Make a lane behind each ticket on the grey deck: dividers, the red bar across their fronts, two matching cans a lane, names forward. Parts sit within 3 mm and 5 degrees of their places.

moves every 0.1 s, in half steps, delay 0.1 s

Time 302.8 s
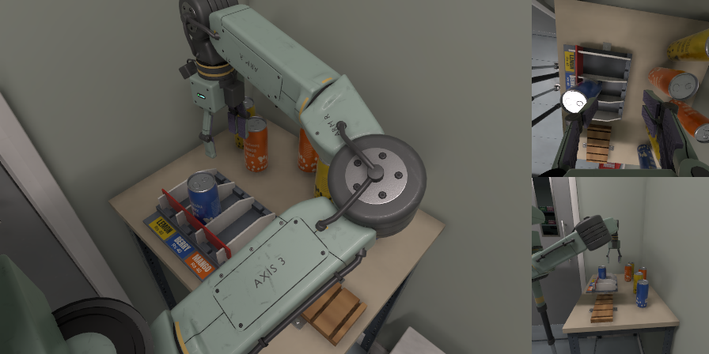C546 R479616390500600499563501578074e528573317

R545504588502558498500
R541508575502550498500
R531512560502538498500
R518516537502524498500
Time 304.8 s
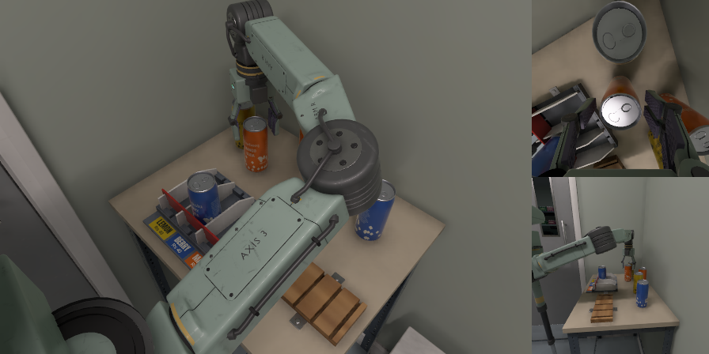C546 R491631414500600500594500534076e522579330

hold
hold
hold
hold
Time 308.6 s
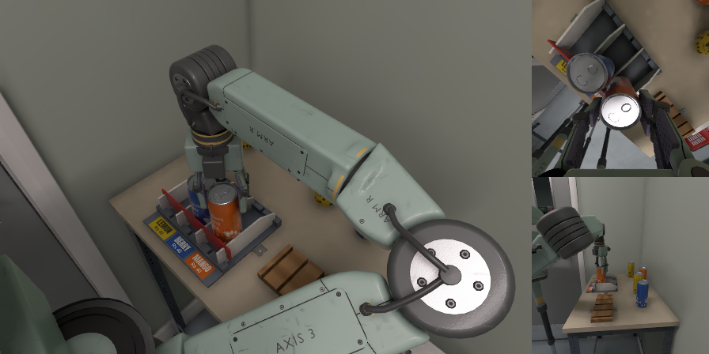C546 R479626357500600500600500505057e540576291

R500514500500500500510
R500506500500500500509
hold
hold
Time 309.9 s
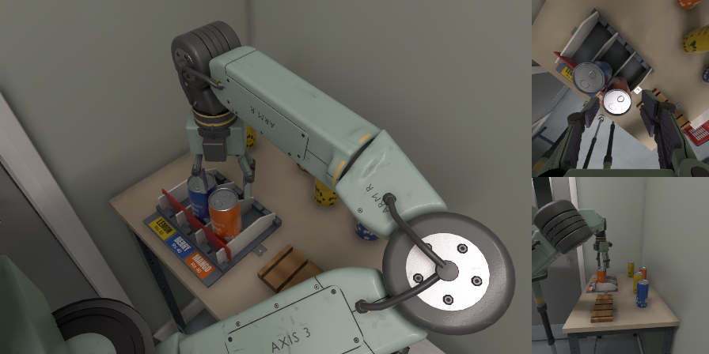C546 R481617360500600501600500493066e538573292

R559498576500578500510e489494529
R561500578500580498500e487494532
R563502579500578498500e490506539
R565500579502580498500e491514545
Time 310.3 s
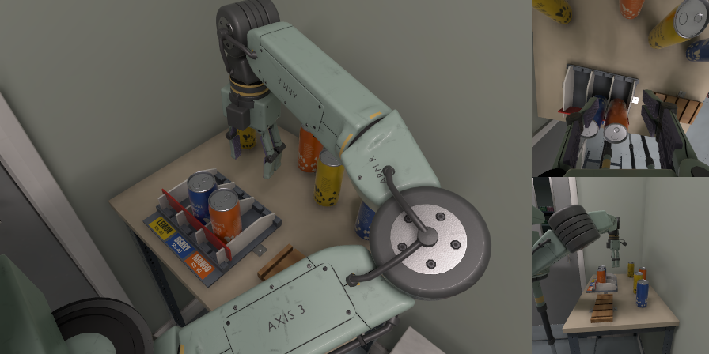C546 R494616376500600499581500442072e536572299

R564500581502580498500e487508546
R561502578502578498500
R561502578500578498500
R561500576500578498500
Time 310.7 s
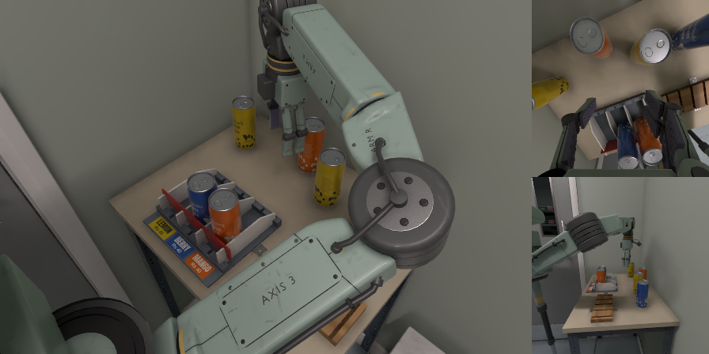C546 R508616393499600499534499406076e533574309

R559502574502576498500
R549506562502562498500
R539512551502550498500
R525518534502534498500
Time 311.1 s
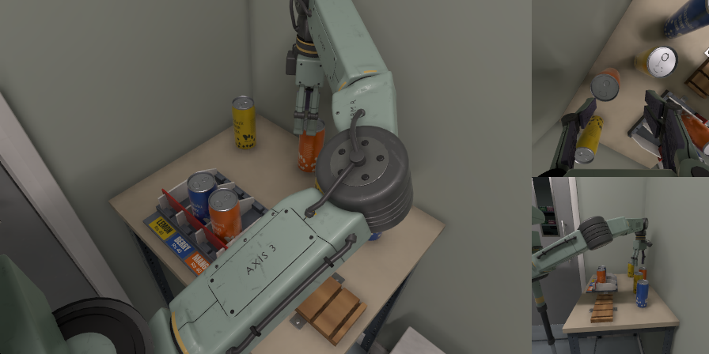C546 R520617408499600499481499402076e526574321

R513520518502518498500
hold
R502504502
R500500500500500498500
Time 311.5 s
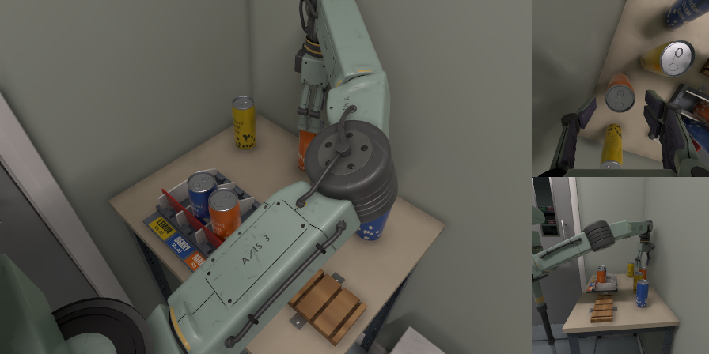C546 R523620413499600500465500406076e524576325

hold
R500502500500498500500
R500512500500490500500
R500524500500482500500
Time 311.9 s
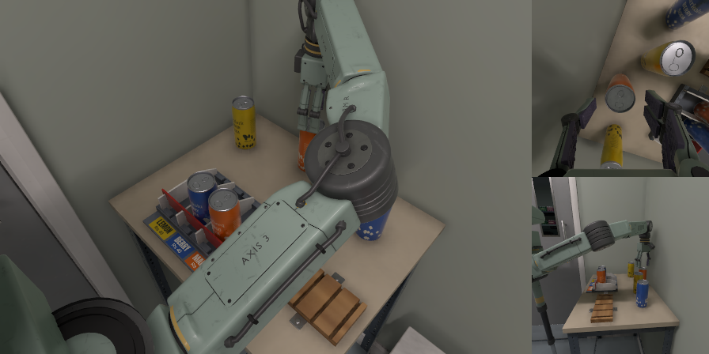C546 R523620413500600500465500406076e524576325

R500540500500484500500
R500548500500492500500
R500538500
R500524502500498500474
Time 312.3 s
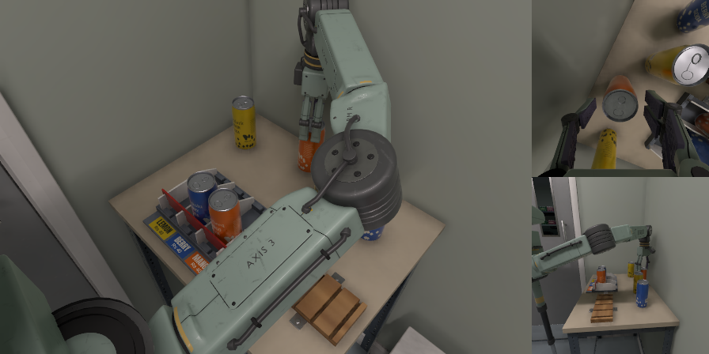C546 R524628413500600500474500403076e526579324

R498510500
R498504500
hold
hold
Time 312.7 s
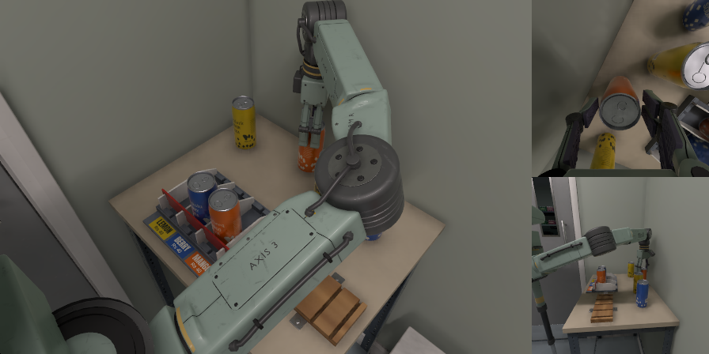C546 R523631413500600500475500403065e527581324

hold
hold
hold
R500496500500500500490
R500478500
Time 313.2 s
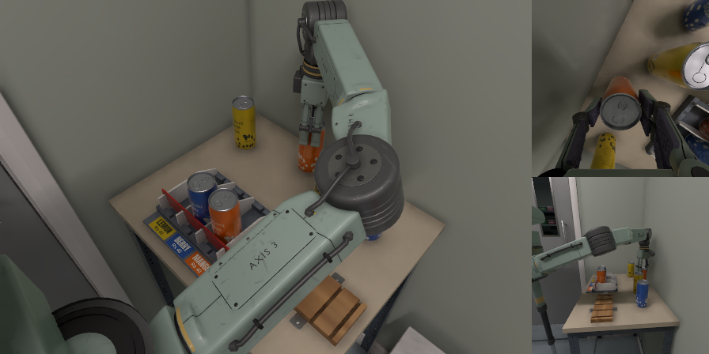C546 R523631413500600500475500403057e527581324

R500458500
R497444495500496498500
R492444489500490498500
R482464475500474500500
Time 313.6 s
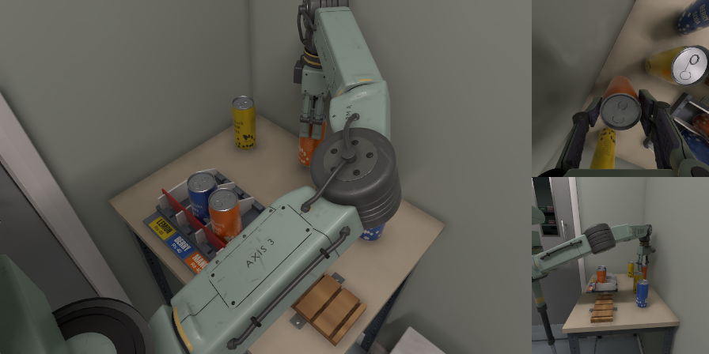C546 R523624413501600500476500403057e525578324

R470486457500456502500
R459498441500438500500
R450498429500426500500
R445496423500422502500
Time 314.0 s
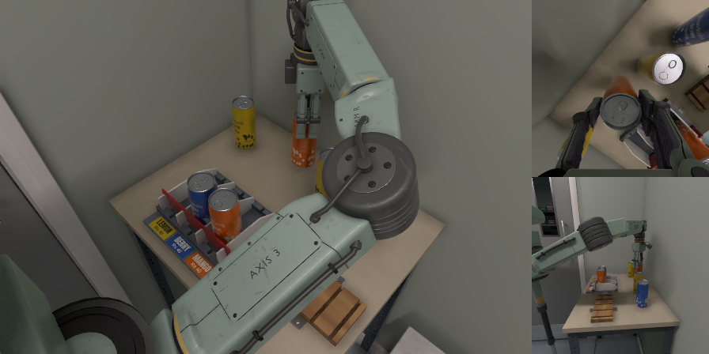C546 R517620405501600500507500400057e529574316

R445498423498420502500e530512448
R447498425498422502500
R452498432498428502500
R459498441498438502500
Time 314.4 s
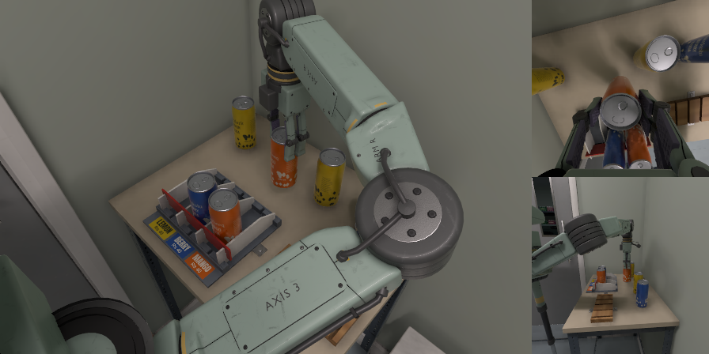C546 R504620386501600501567500426057e537576302

R467500454498452500500
R477500468500466500500
R487498482500480502500
hold
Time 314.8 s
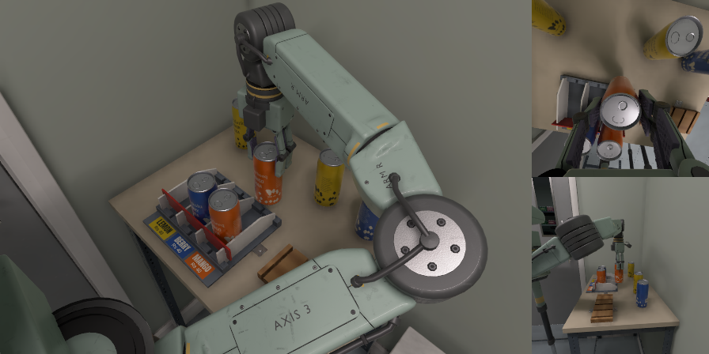C546 R498620378501600501586500449057e538578299

R498498498
hold
hold
R490498488
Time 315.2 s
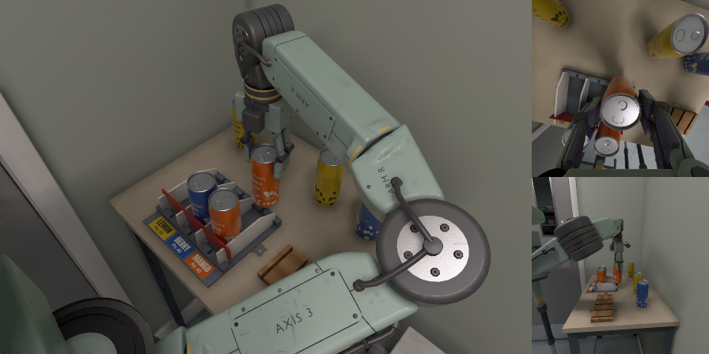C546 R497620377500600500588500452057e539578299

R477500476
R467500464
R463504462
R472520471
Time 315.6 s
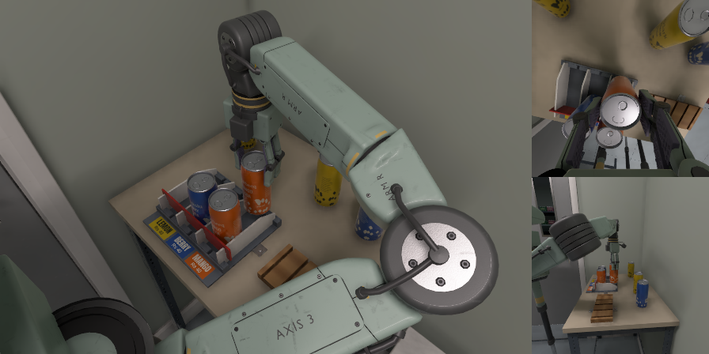C546 R492620371500600501588500452057e539577296

R484536483
R493538493
R498530498
R500520500
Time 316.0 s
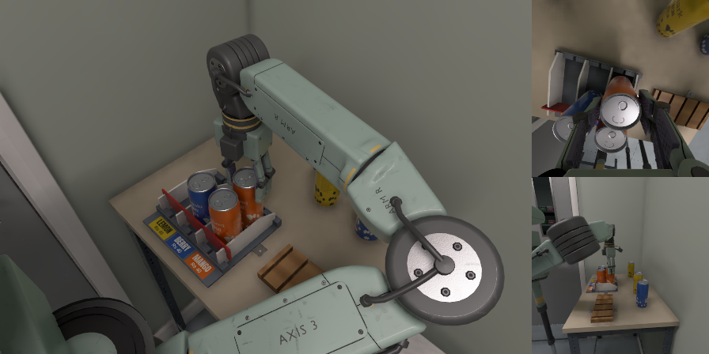C546 R489627368500600500588500452057e540579294

R500514500500500500510
R500506500500500500509
hold
hold
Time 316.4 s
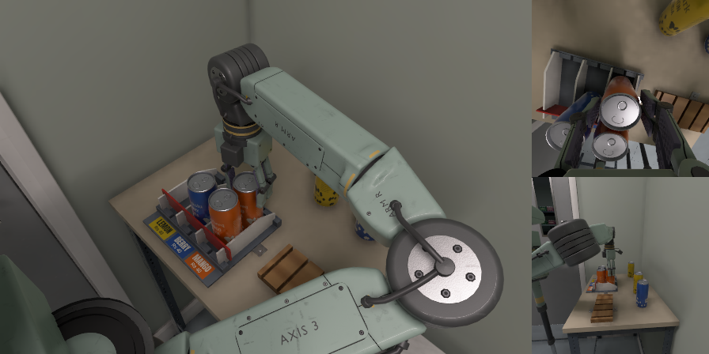C546 R489630368500600500588500452065e541581295

hold
hold
R500480500e497496504
R502458500e493488503
R510446500e492480497
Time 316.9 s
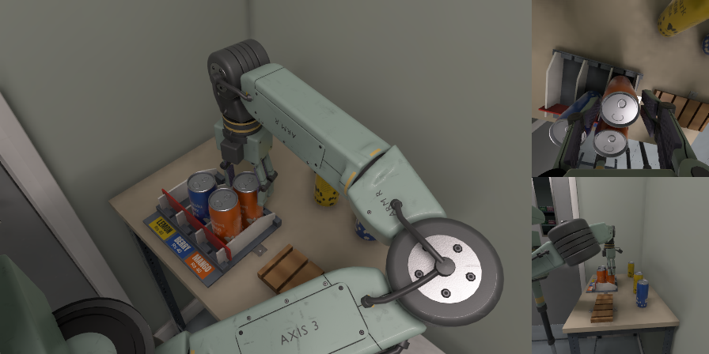C546 R489625368500600501588500452066e540579295

R525446498e496482489
R557460497500498500500e504496476
R590478496498496500500e512512463
R606492494498496500500e516522460
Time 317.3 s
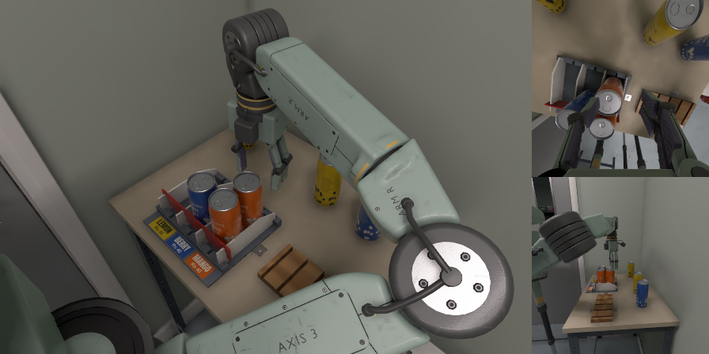C546 R498617367500600500588500453066e540578292

R610498493500496498510
R612500493500496498500
R610502493e504502464
R612502495500496498500e497486465
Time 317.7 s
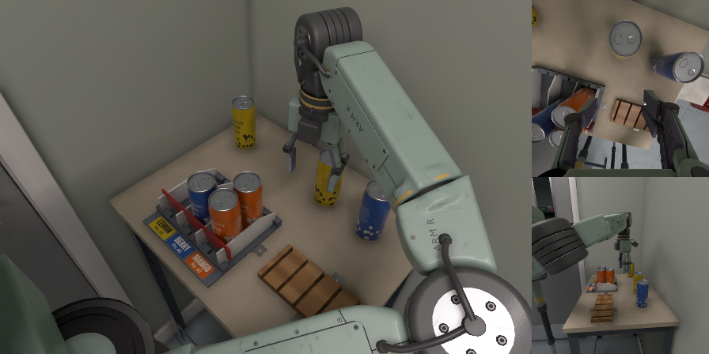C546 R522616366500600500590500456075e543582283

R608502495500496498500e499494478
R600506493500496498500
R590512496
R563518498500498498500
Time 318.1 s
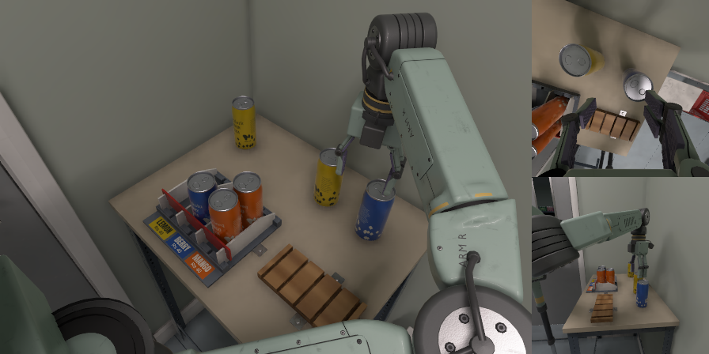C546 R545617364500600500591500459076e544582278

R533518499
R512512500
hold
hold
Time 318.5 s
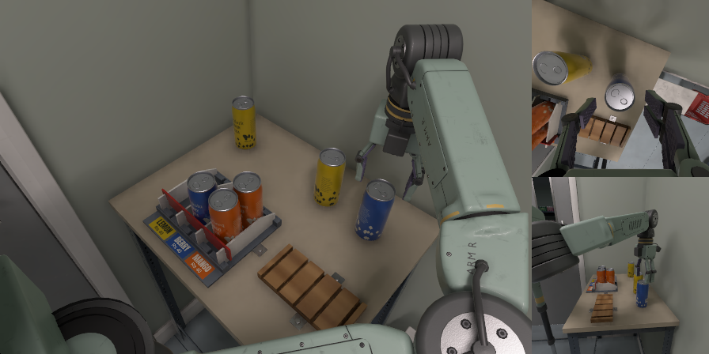C546 R551620364500600500591500459076e545584278

hold
R500514502
R500530502
R500544502
R500544502
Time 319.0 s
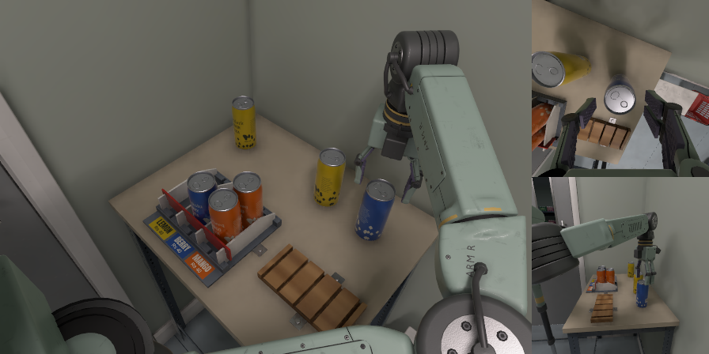C546 R551624364501600500591499459076e545586277

R498534502
R498522502500500500474
hold
R500502500
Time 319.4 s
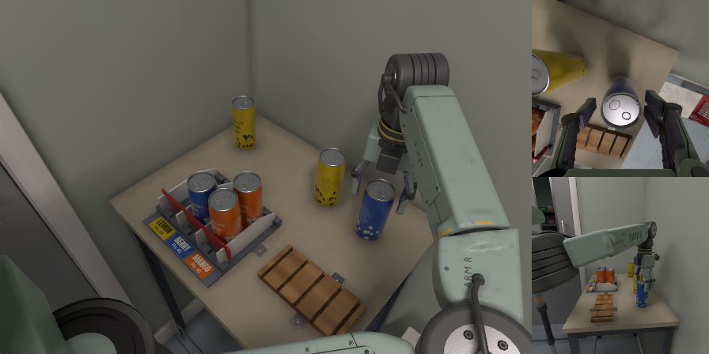C546 R551631365501600500591499459075e546589277

hold
hold
hold
hold
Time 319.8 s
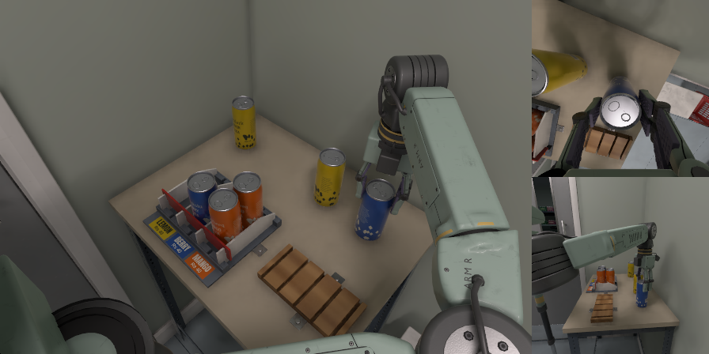C546 R551631365501600500591499459057e546589277

hold
R500496500500500500490
R500480500
R500460500
R498446500500498500500
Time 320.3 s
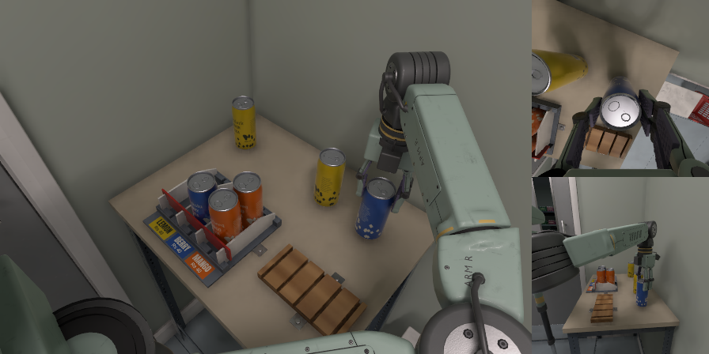C546 R551629365500600500591499459057e546589277

R496442497500494500500
R485462492500484500500
R471484489500472500500
R450498496500452500500e499494494
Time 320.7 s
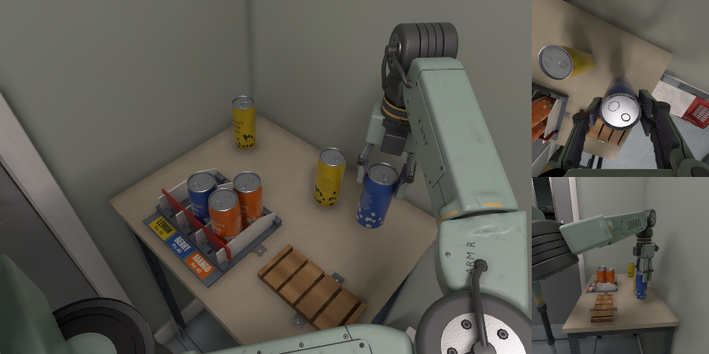C546 R549620364501600500595499467057e544584277

R432500508500436500500e495486503
R418498520500426500500e495490519
R417498527500424502500
R416498533500424502500
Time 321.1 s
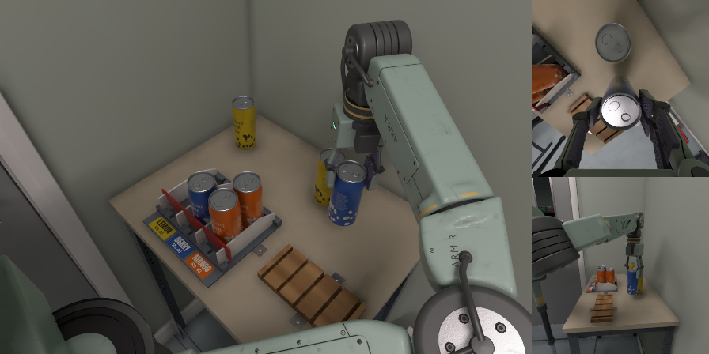C546 R534620366501600500599499515057e544582278

R413498537500422500500
R413498541500422500500
R412498543500422502500e483482558
R414498543500424502500e479478559
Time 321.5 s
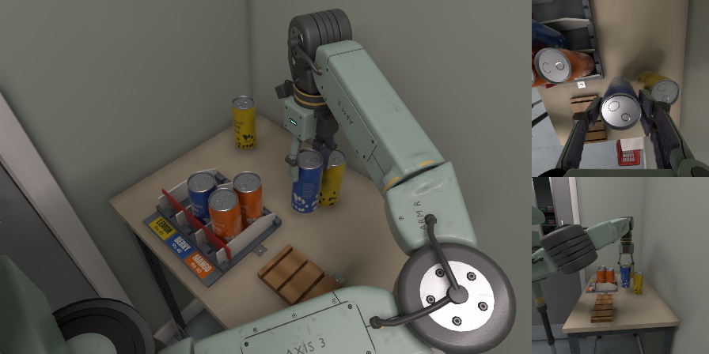C546 R515620374500600500573500568057e543584290

R414496543500426500500
R418498544502428500500
R425500541502434500500
R440498533500446500500
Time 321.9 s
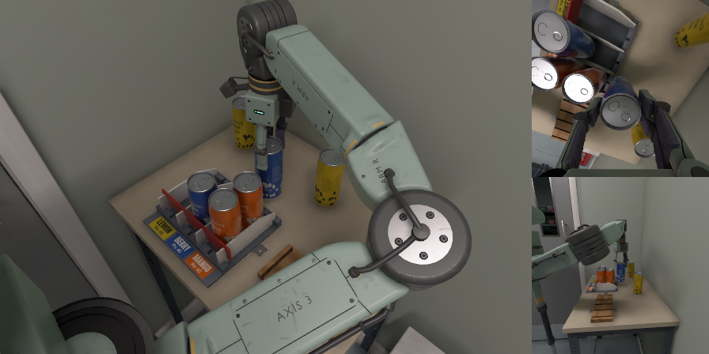C546 R497620384500600500526500596057e538582305

R453498527500458500500
R467498519500472500500
R480498509500484500500
hold
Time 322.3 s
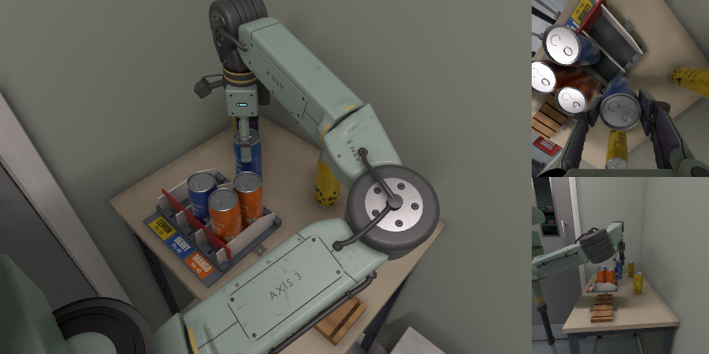C546 R488620389500600500499500600057e534583315

R498498502
hold
R500498500
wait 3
R500496498
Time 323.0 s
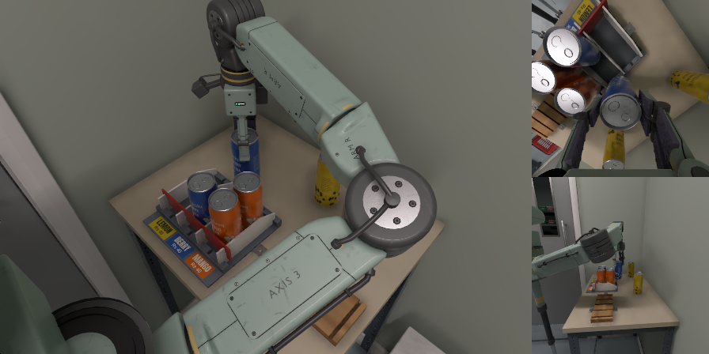C546 R487620389500600500497500600057e533584316

R500496498500498500500
hold
hold
R488500486
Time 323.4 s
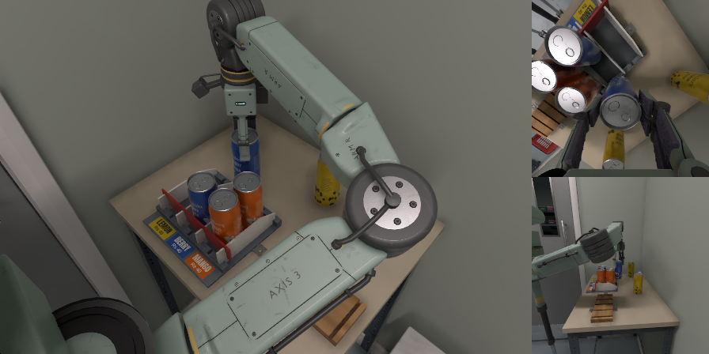C546 R487620389500600500496500600057e533583316

R476500472
R463498462502502500500
R458502457
R467518464
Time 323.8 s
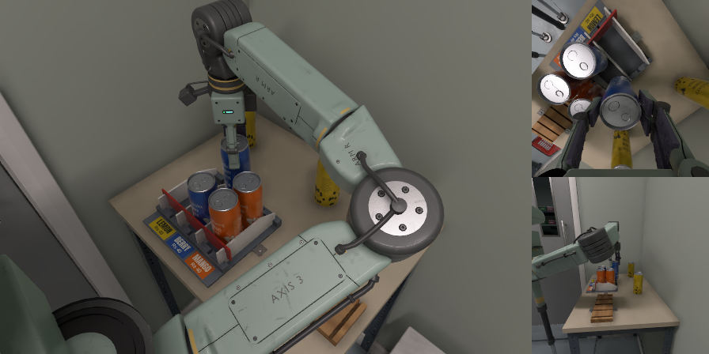C546 R481620383500600501497499600057e534583314

R481534479498500502500
R493538491
R496534497
R498522500
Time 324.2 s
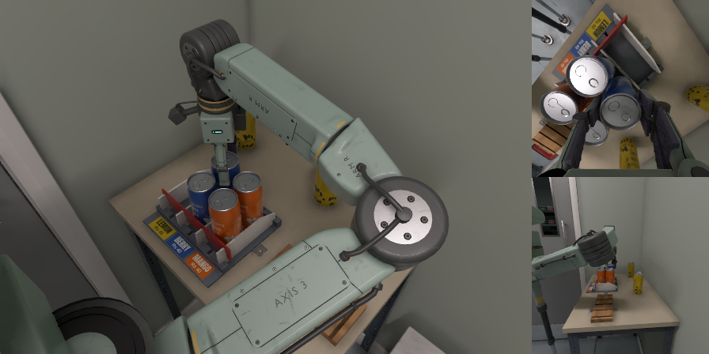C546 R477627379500600500497500600057e536585313

R500514500500500500510
R502506500500500500509
hold
R500500500
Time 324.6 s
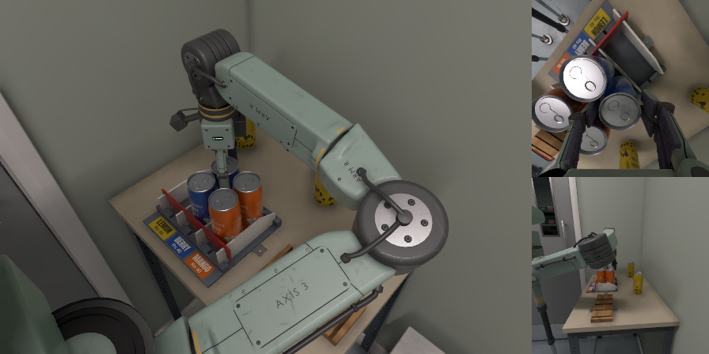C546 R477630379500600500497500600066e536587313

hold
hold
R500480500
R500460500
R506446501500504500500
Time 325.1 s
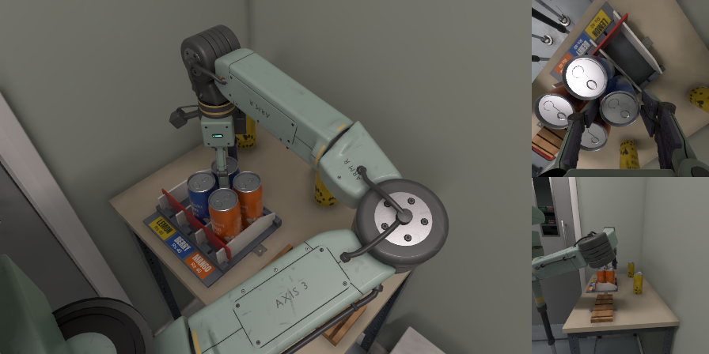C546 R477627379500600500497500600066e536586313

R516444502500512500500
R545458507500532500500
R575478512500554500500
R597492515500570500500
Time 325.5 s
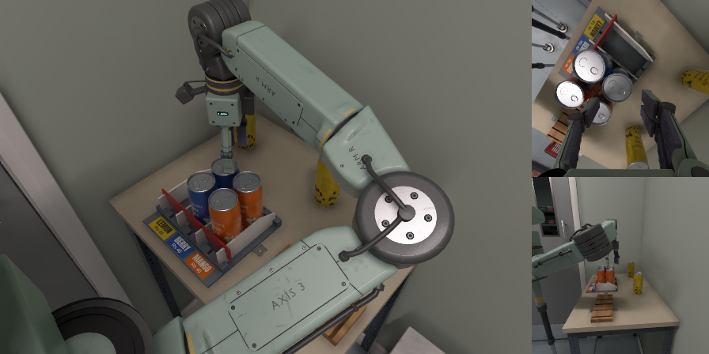C546 R484617380500600500515500599066e535581310

R603498514500576498510
R609500515500580498500
R609500517500580500500
R607500517500578500500
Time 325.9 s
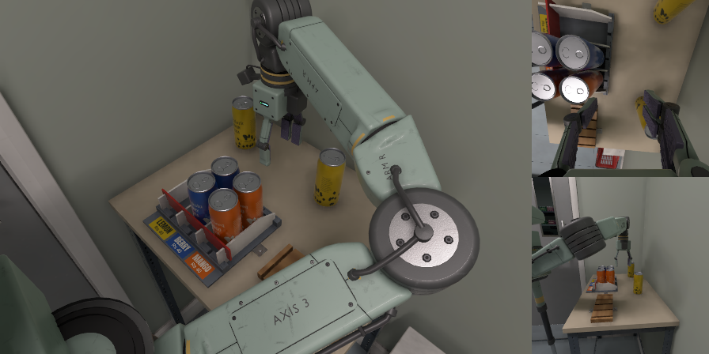C546 R507617383500600500566500575075e538578302

R599502514500572498500
R583506511500562498500
R565512510500548498500
R541516508500530498500
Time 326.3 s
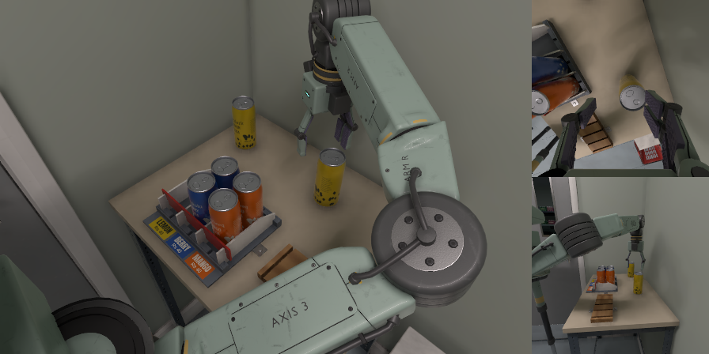C546 R527617386500600500594501533076e538577299

R522518503500516498500
R508510501
R502504500
R500500500500500500500
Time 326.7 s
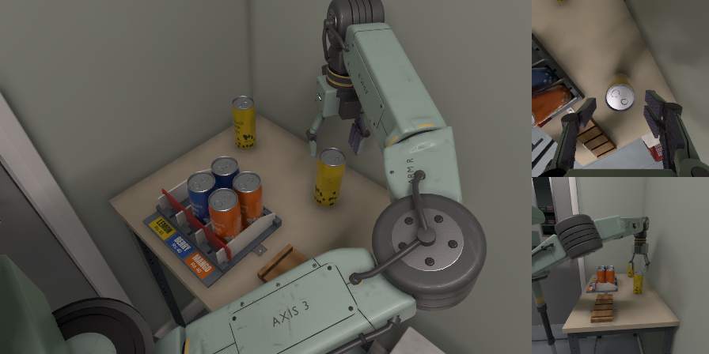C546 R531620387500600500597500522076e538577299

hold
R500504500
R498516500
R500530502
R500540502
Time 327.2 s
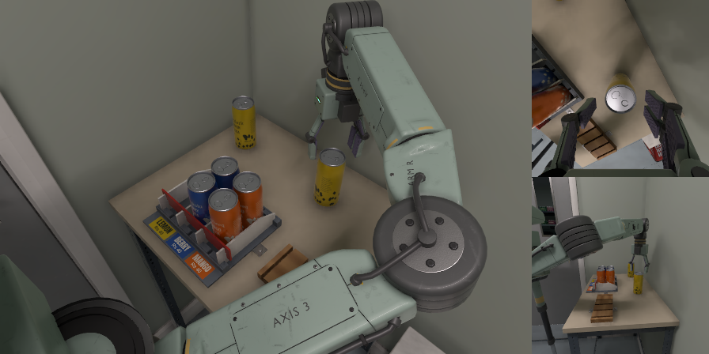C546 R531622387500600500597500522076e539578299

R500544500
R500534500
R500522500500500500474
R500510500
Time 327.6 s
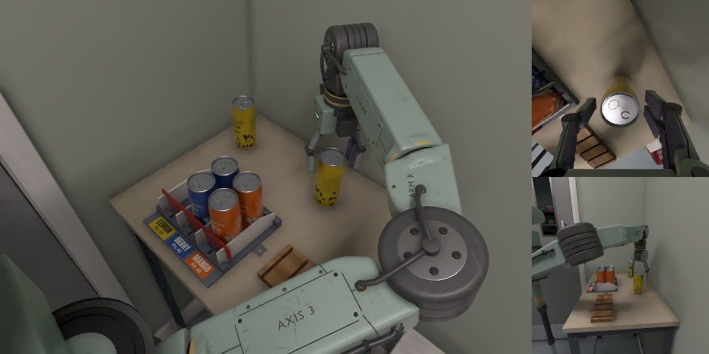C546 R531631387500600500598500522076e540582298

hold
hold
hold
hold
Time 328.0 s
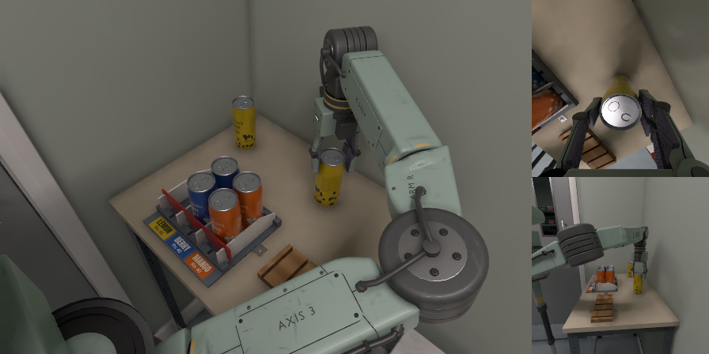C546 R531631387500600500598500522057e541582298

hold
hold
R500496500502500500490
R498478500
R496456501500498500500
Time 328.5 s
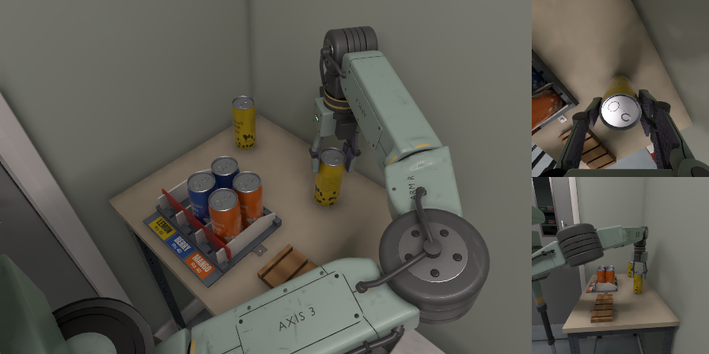C546 R531631387500600500598500522057e541582298

R487444504500492500500
R472444508500482500500
R447464514500464500500
R422486518500446500500
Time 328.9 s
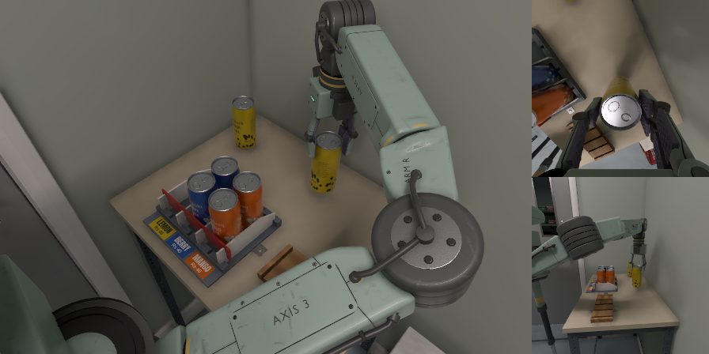C546 R527620388500600500595500532057e538578300

R403500523500434500500
R393500526500428500500
R386498527500424500500
R389498525500424500500
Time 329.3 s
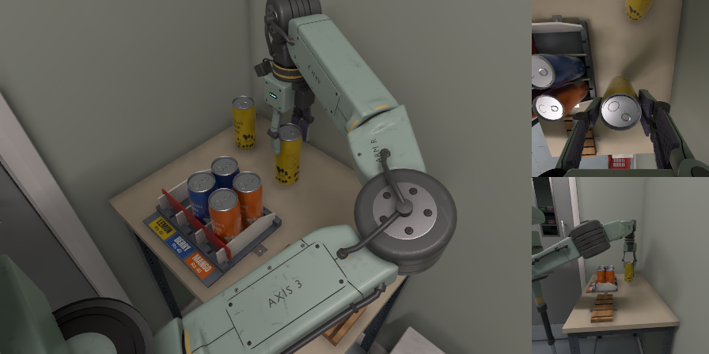C546 R505620393500600500567500574057e535579308

R395498522500428502500
R398498518500432502500
R413498513500442500500
R434498508500456500500
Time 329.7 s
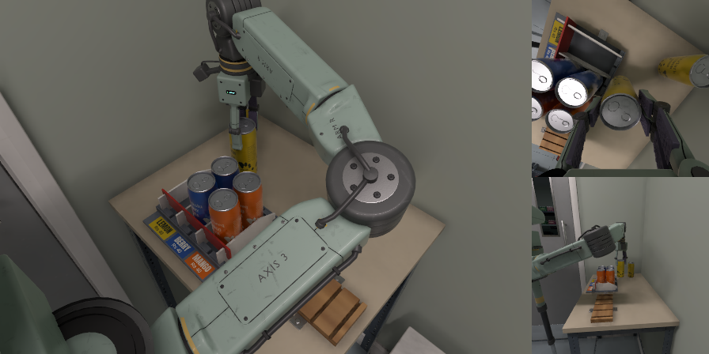C546 R483620398500600500521500598057e529580321

R455498503500470502500
R473498502500482500500
R488498500500492500500
hold
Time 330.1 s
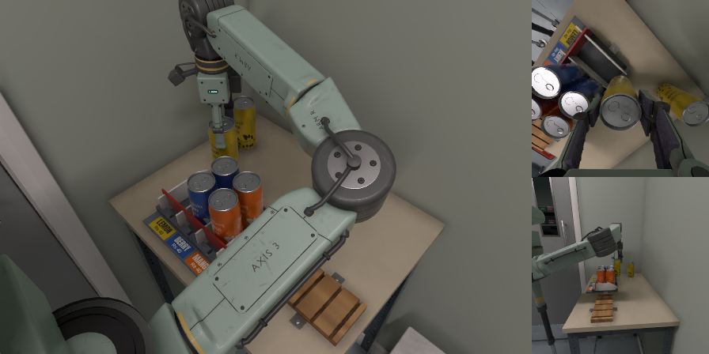C546 R474620399500600500500500600057e525581327

hold
hold
R486498486
R471496467502500500500
R459496453
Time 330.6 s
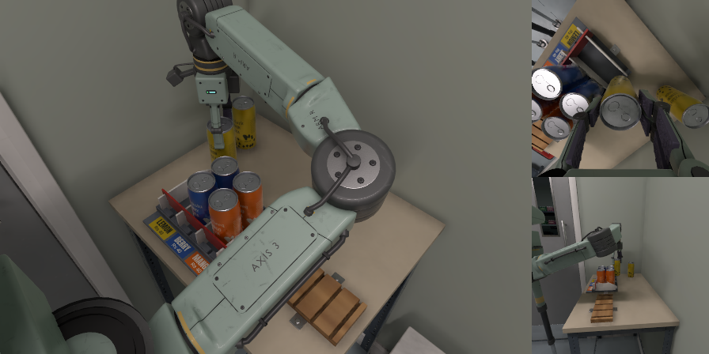C546 R473620398500600500500500600057e525581327

R450496446
R444498443
R448500445
R458512455
